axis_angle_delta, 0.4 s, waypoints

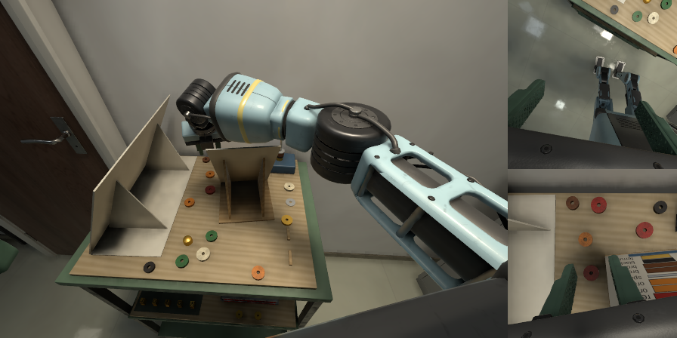R 663 11 172, 39 0 -92, -1 -100 0, 40. L 260 240 388, 0 0 -100, 0 -100 0, 110. Base. Head -12 43. Camera 139 -17 561, 72 -15 -68, -21 -98 0

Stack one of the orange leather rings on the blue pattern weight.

right position: -4.1 7.7 -1.5; rotation: 0.01 -0.99 0.16 8.7
left position: 0.0 0.0 0.0
base: 0.0 0.0 0.0
